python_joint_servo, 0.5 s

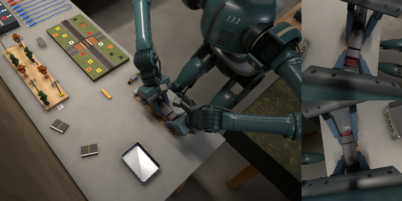R joints 116 -2 -124 78 -29 44 -52, 454 141 44, -8 49 -87, 98 18 0, 34. L joints 116 64 -123 110 -56 52 -49, 444 198 41, 10 -56 -82, -98 -18 0, 34. Torso joints 297. Camera 745 473 789, -31 -44 -84, -85 53 4
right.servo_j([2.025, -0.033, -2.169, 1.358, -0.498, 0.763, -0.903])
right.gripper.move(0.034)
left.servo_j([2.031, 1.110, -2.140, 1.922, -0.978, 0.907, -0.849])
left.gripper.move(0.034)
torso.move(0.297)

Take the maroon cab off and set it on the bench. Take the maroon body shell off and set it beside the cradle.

right.servo_j([2.084, -0.014, -2.120, 1.335, -0.477, 0.853, -0.884])
right.gripper.move(0.026)
left.servo_j([2.025, 1.111, -2.137, 1.922, -0.983, 0.907, -0.847])
left.gripper.move(0.026)
